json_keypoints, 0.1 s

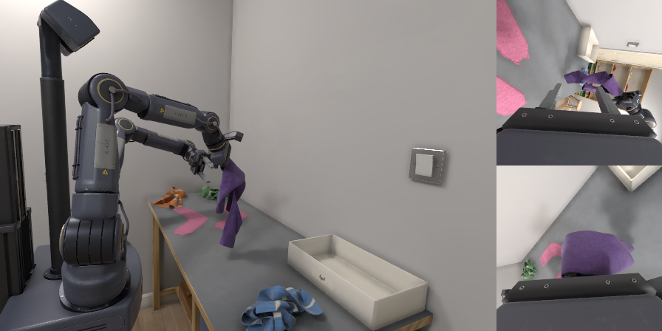R 500 42 1051, 53 24 -82, -43 -76 -50, 4. L 502 300 1005, 24 -88 -42, 11 -40 91, 66. Base. Camera 94 -906 1231, 44 89 -14, 90 -44 4
{"right": {"points": [436.8, 13.5, 1148.6, 504.9, 51.0, 1056.5, 494.8, 33.1, 1044.7]}, "left": {"points": [473.5, 405.6, 1055.5, 507.1, 283.1, 1044.2, 497.3, 317.7, 966.3]}, "base": [0.0, 0.0, 0.000]}

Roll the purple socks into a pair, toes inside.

{"right": {"points": [434.8, 11.8, 1153.6, 500.1, 42.2, 1057.1, 488.9, 28.6, 1047.3]}, "left": {"points": [473.6, 405.5, 1055.5, 507.1, 283.1, 1044.2, 497.4, 317.6, 966.3]}}
